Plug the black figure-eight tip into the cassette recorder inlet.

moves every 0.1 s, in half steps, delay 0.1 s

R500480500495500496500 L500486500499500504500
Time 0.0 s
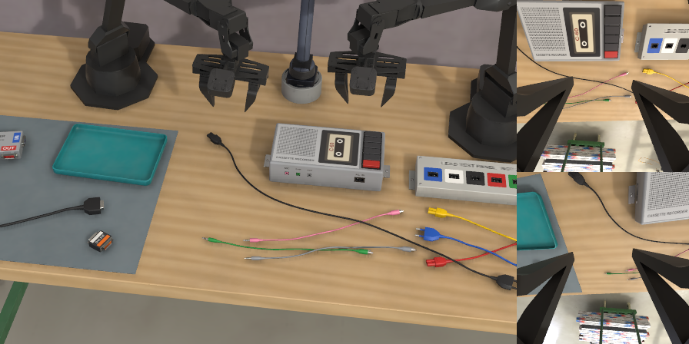C544 R483790597499600502598502481066 L553781589502600501598498479066

R495484512494494498500 L499482492501500511500
R488492532490482499500 L501480477502500523500
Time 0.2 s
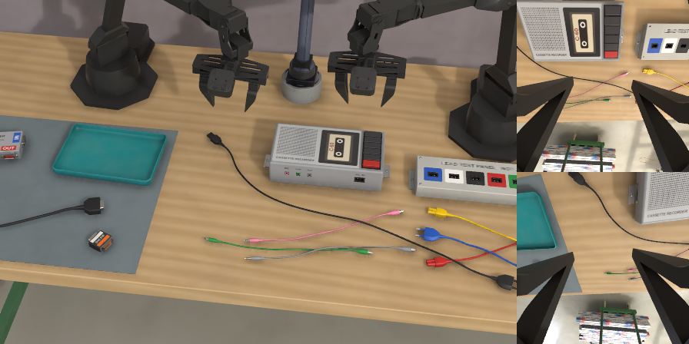C544 R483790597499600502598502481066 L553781590502600501598499479066

R478506563483466498500 L500480455506498542500
R470522590474450496500 L501482435509496563500
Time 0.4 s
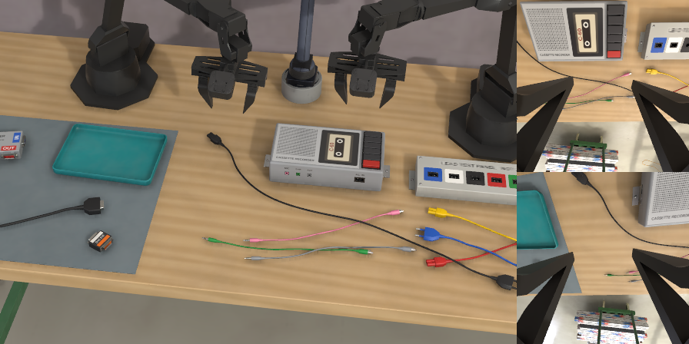C544 R482792599497600501599503485066 L552782588497600503598504478066

R467544606467438495500 L496486425511494579500
R463562610464430493500 L493492425512492587500
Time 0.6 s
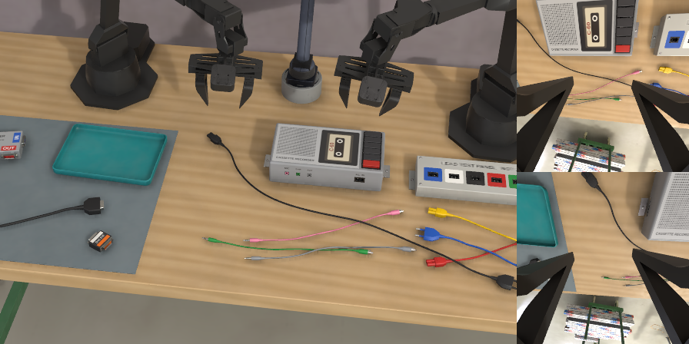C544 R480795606498600495600502499066 L552782583481598507596520479066

R464572603462426489500 L488502431512492590500
R464576596463426484500 L484510439512490590500
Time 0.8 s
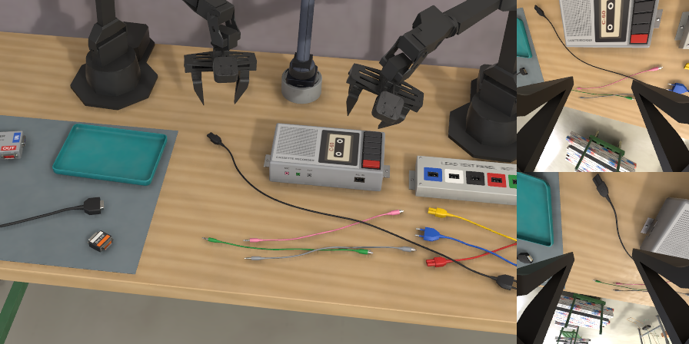C544 R477800613499599488599502513066 L551783578465593510591536481066

R471578583464426480500 L482516445514490588500
R477578573467428477500 L481522449514488588500
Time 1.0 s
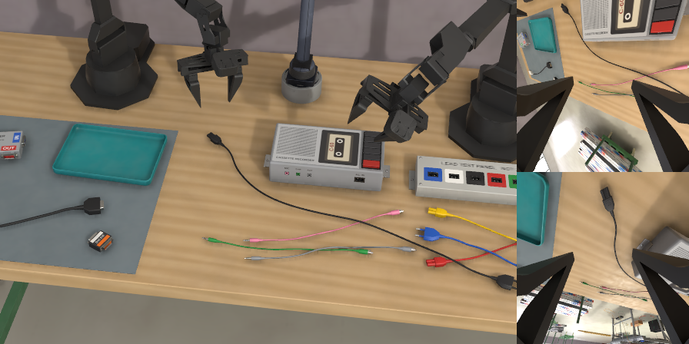C544 R474809623508597478592501538066 L550786572439578514577562484066

R483574557473440479500 L478532455516488588500
R486566544482462484500 L477546459520488586500
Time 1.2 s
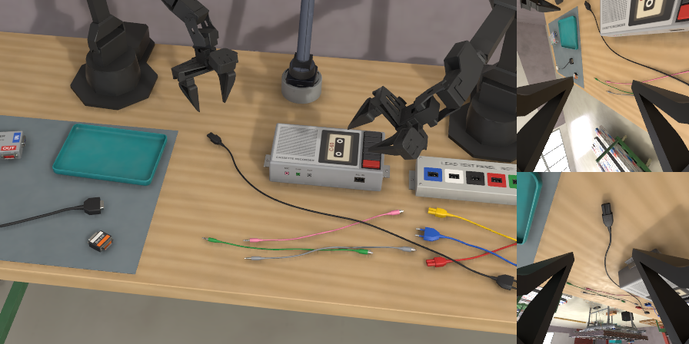C544 R472816629518595473583500556066 L548788569422561515560579486066

R491552529489480491500 L478552465522488585500
R496536520 L478552470520488586500
